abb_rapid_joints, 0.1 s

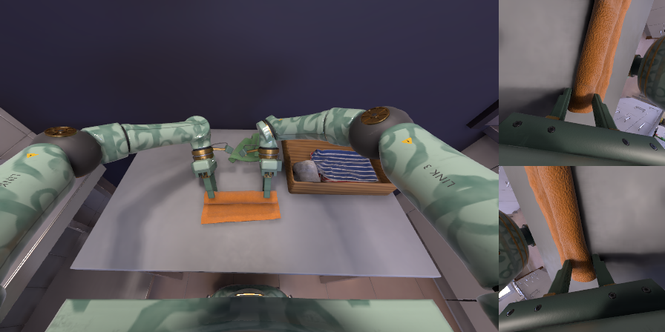R joints 92 2 -126 54 -75 102 -82, 438 -58 828, -62 3 -78, 78 -1 -62, 38. L joints 84 22 -105 67 153 -106 -14, 437 127 829, -60 -17 -78, -79 -1 61, 39. Torso joints 309. Base. Head 0 52. Camera 153 0 1338, 61 0 -79, 0 -100 0
T_ROB_R: MoveAbsJ [92.3,2.3,-126.0,54.2,-74.9,102.1,-82.3], vmax, fine, tool0;
T_ROB_R: g_MoveTo 38.2;
T_ROB_L: MoveAbsJ [84.4,22.3,-105.1,66.5,153.0,-105.6,-14.3], vmax, fine, tool0;
T_ROB_L: g_MoveTo 39.3;
Set_torso [309.1];
Set_base [0.0,0.0,0.0];
Set_head [0.0,52.0];

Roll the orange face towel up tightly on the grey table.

T_ROB_R: MoveAbsJ [91.8,2.6,-126.0,55.1,-74.7,101.9,-81.8], vmax, fine, tool0;
T_ROB_R: g_MoveTo 35.2;
T_ROB_L: MoveAbsJ [83.7,22.1,-105.5,66.5,153.8,-106.0,-13.9], vmax, fine, tool0;
T_ROB_L: g_MoveTo 36.2;
Set_head [0.1,52.0];
